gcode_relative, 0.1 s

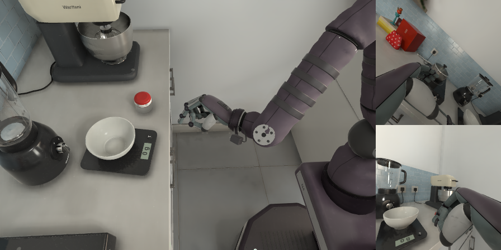R 570 -297 135, 78 -8 -62, 37 -74 57, 0, tips 22 47 90, 15 43 141, 6 35 80, -9 32 70, -22 31 63. L 541 149 240, 55 -81 -20, -83 -56 3, 114, tips 15 24 137, 21 -109 141, 4 -109 141, -13 -110 136, -28 -111 118. Camera 578 139 712, -3 -59 -81, -100 5 1

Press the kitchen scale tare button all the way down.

M2
